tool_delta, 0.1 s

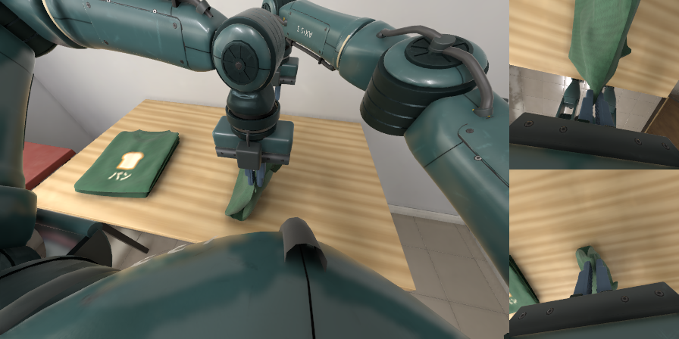R 55 265 488, 2 99 10, 98 0 -20, 9. L 2 264 198, 3 100 -1, 98 -3 -19, 6. Base. Head 12 50. Camera 529, 0 77 64, 100 0 0

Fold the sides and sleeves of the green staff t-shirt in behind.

R500500500500500500497 L500500500500500500499 B500468500 E499499
